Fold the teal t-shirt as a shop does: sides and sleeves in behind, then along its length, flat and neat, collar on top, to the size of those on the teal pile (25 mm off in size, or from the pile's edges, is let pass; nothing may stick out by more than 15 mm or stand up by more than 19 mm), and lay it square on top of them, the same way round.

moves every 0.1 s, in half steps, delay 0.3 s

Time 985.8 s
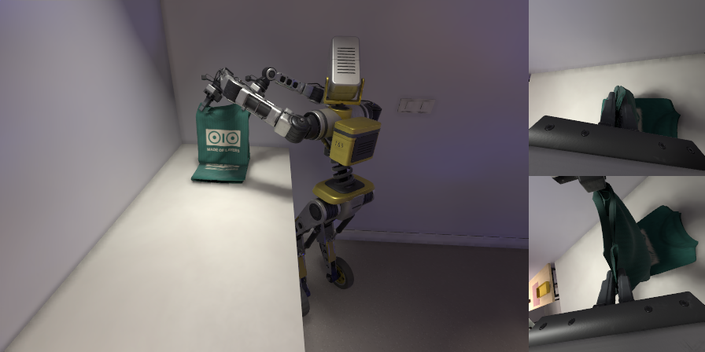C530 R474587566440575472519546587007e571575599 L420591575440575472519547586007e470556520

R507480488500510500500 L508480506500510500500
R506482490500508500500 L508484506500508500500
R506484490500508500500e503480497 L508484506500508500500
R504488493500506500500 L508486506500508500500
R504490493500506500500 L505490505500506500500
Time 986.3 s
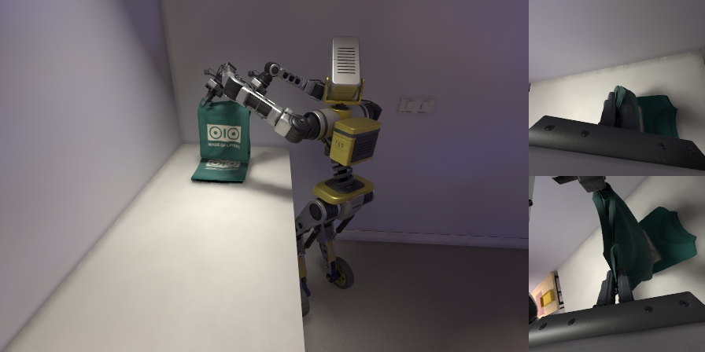C530 R476582563438575477526547584007e572571598 L423586576438575477526548584007e470554519

L501494504500504500500
L501498502
R500498500
hold
hold
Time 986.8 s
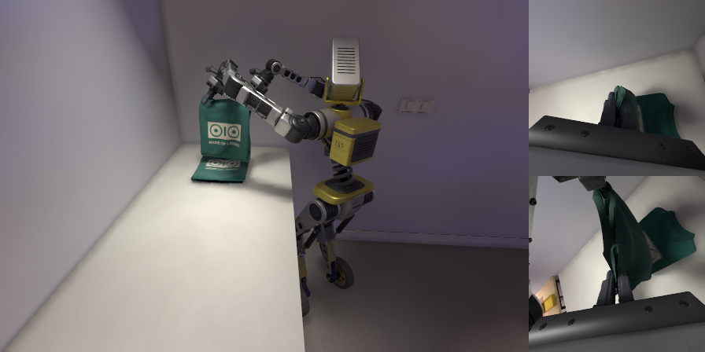C530 R476580561437575480529547584007e572568598 L424584577437575479529547583007e471553518

hold
hold
hold
hold
hold
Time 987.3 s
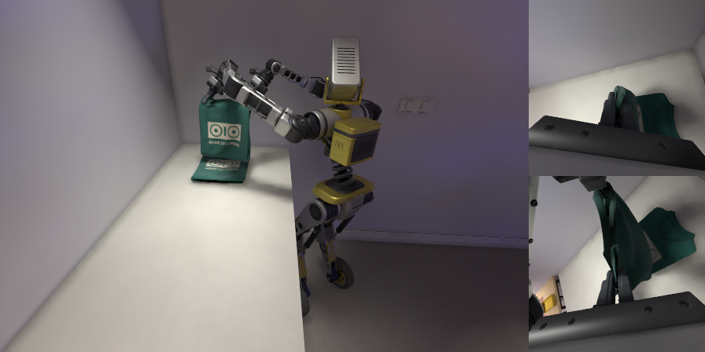C530 R476580561437575480529547584007e572568598 L424584577437575479529547583007e471553518

hold
hold
hold
hold
B500500502
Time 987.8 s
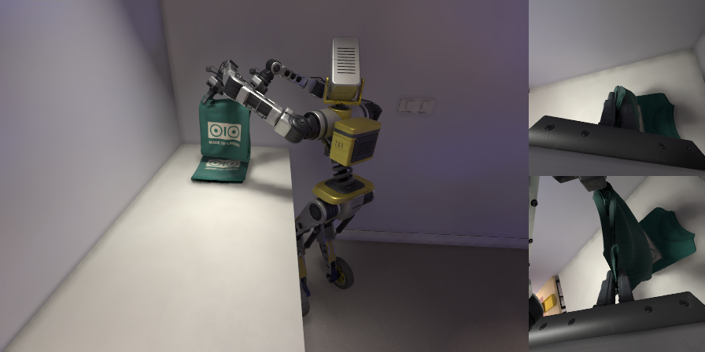C530 R476580561437575480529547584007e572568598 L424584577437575479529547583007e471553518

B500500511
B500500528
R499500498 L497500497 B500500546
R499500496 L496500495 B500500558
R499500496 B500500563
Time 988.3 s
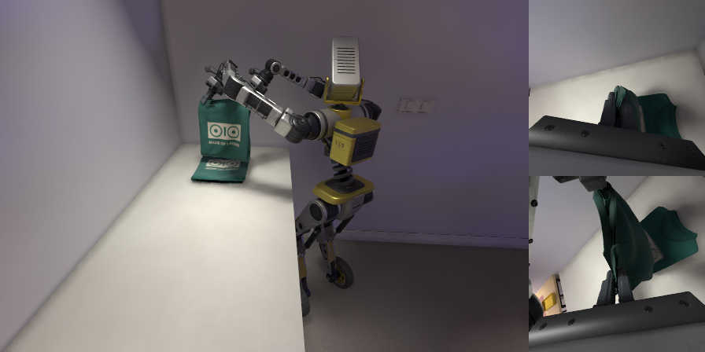C530 R475580558438575477526547584007e569568597 L422584571438575477526548584007e471553514

B500500562
B500500554
B500500541
B500500523
R501498504
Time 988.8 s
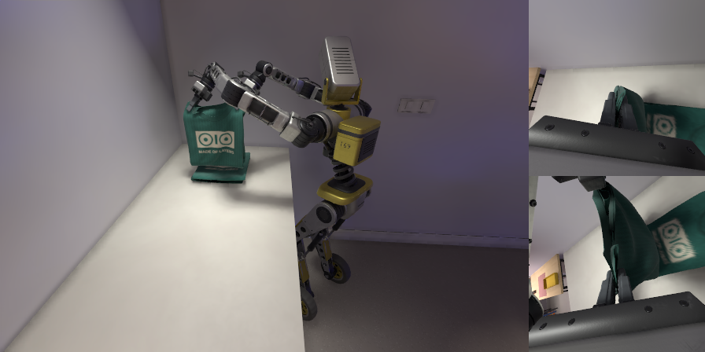C530 R468580529445575464506547588007e551568591 L413584530445575463506547588007e473553488

L501500504
L501500504
hold
R502500499
hold
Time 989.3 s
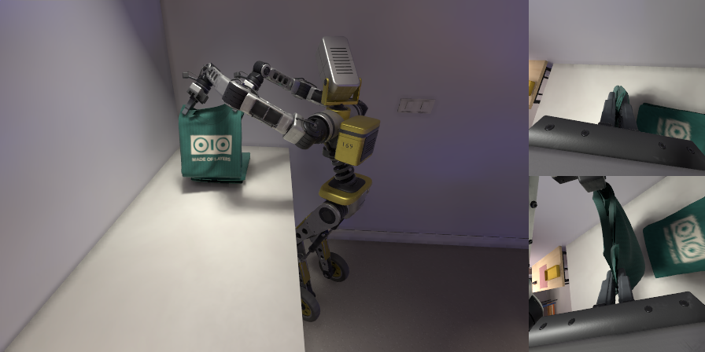C530 R467580527446575462503547588007e548568589 L413584527446575462504547588007e475553484

hold
hold
hold
hold
hold
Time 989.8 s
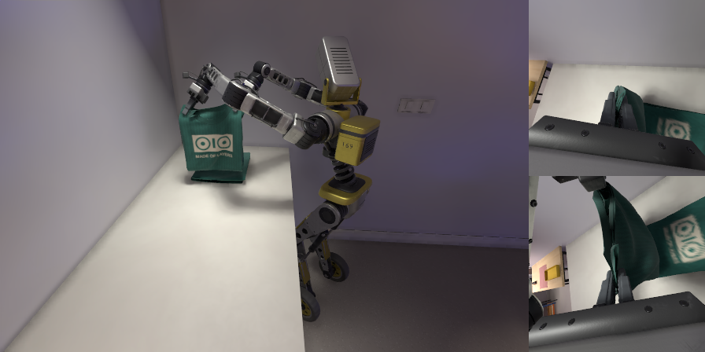C530 R467580527446575462503547588007e548568590 L413584527446575462504547588007e475553484

hold
hold
hold
hold
hold
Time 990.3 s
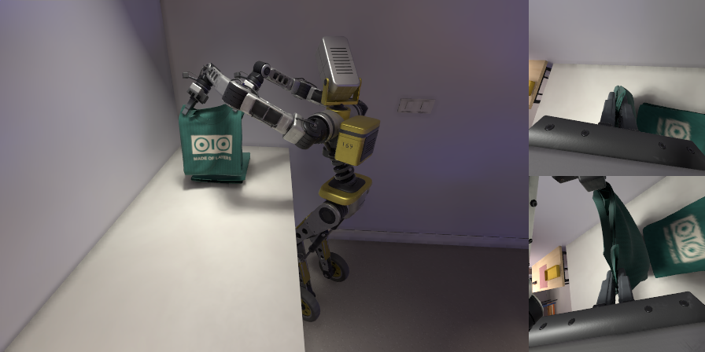C530 R467580527446575462503547588007e548568590 L413584527446575462504547588007e475553484

hold
hold
hold
hold
hold
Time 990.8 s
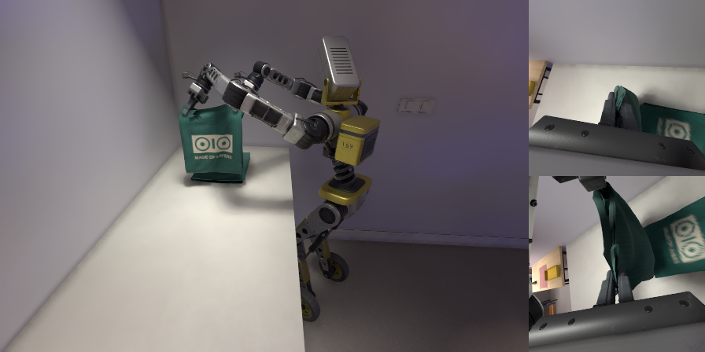C530 R467580527446575462503547588007e548568590 L413584527446575462504547588007e475553484

hold
hold
hold
hold
hold
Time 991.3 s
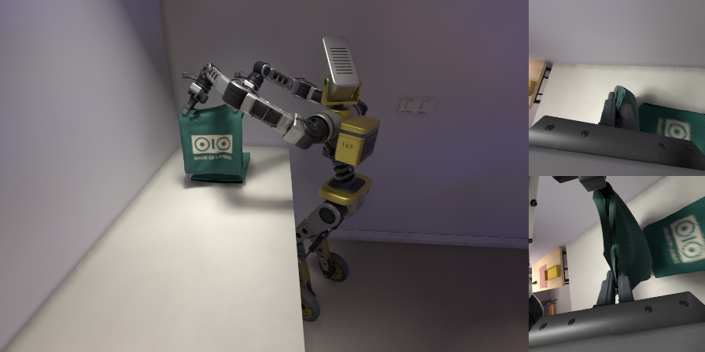C530 R467580527446575462503547588007e548568590 L413584527446575462504547588007e475553484

hold
hold
hold
hold
hold
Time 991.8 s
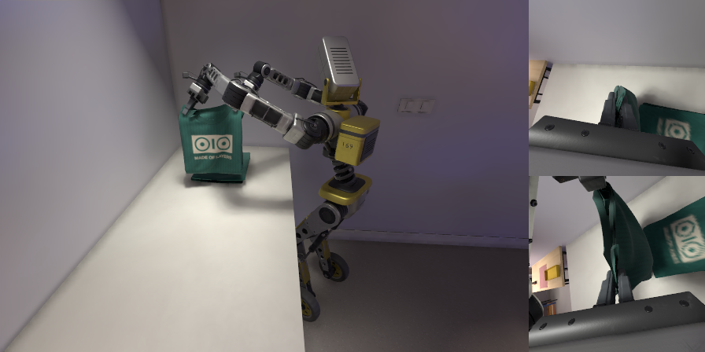C530 R467580527446575462503547588007e548568590 L413584527446575462504547588007e475553484

hold
hold
hold
hold
R500500500 L500500500
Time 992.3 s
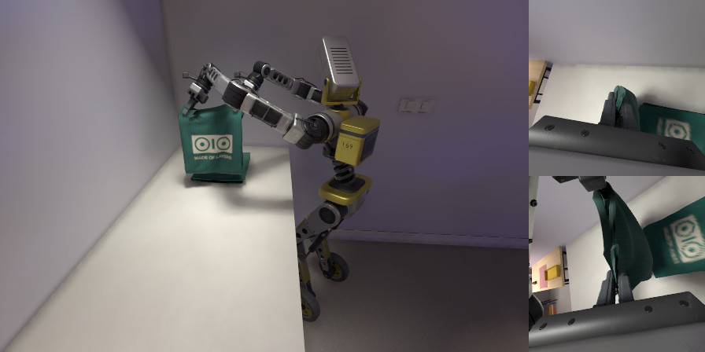C530 R467580527446575462503547588007e548568590 L413584527446575462504547588007e475553484

R500504500 L500504500
R500508500498502501500 L500508500501500502500
R500512500 L500512500
R500512500 L502514499
R502514499 L502516499
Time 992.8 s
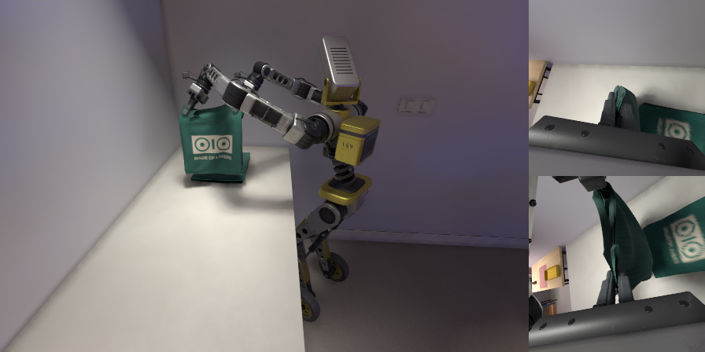C530 R467581527446575462504547588007e548568590 L413585527445575462504547588007e474553483

R502516499 L500516500
R502516501 L500516500
R501516502 L500516500
R500516500 L500516500
R501516502 L501516502
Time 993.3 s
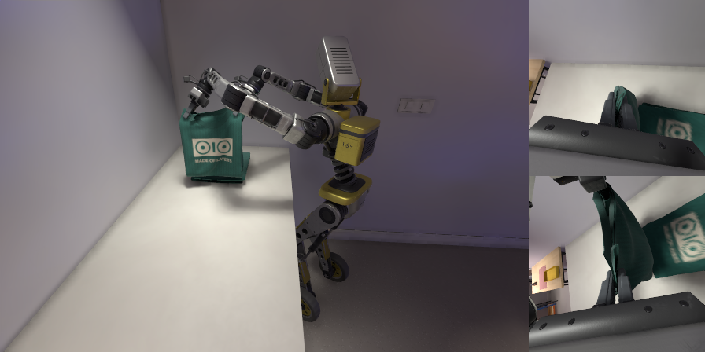C530 R468585527445575462504547588007e548571592 L413589527445575462504547588007e474555483

R500516508 L500516508
R500516515 L502518514
R501516518 L501516518
R502514520 L500514521
R503514524 L500514523
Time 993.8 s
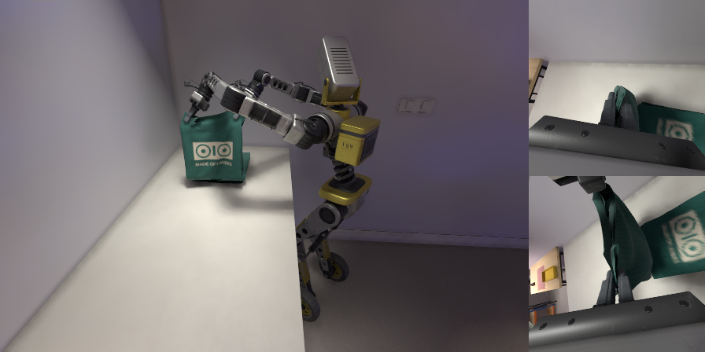C530 R467589529445575462504548588007e548574594 L413594528445575462503547588007e473557483

R501514525 L501514525
R501512525 L501512525
R501512527 L501512525
R501512527 L501512527
R501512527502500501500 L501514527
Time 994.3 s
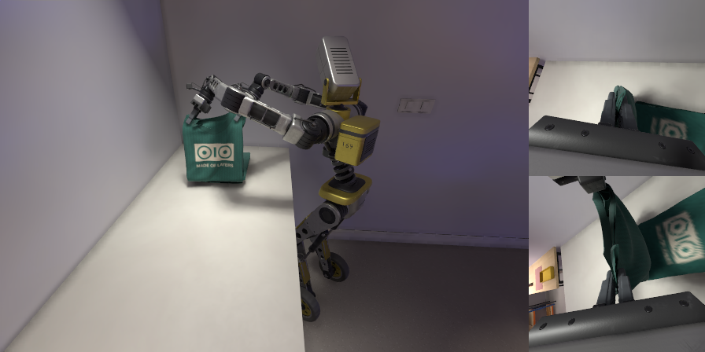C530 R468594535445575462504547588007e550577598 L413598535445575462503547588007e472559489

R501514527 L499514527502502499500
R501514527502500499500 L499512527
R501512527 L502512529502500501500
R502512529 L502512529
R502512529 L502512529
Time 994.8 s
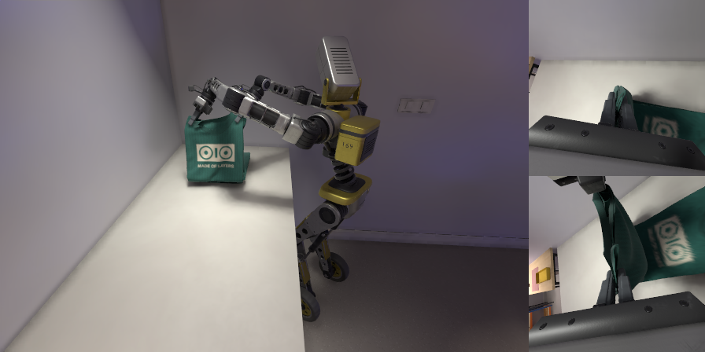C530 R468597543445575463504546589007e552580603 L413601542445575463504546589007e473561496

R502510529 L500510529
R500508531e514500519 L500508531
R502506529e511500516 L501508533
R502506529 L500508531
R501508527 L502510529
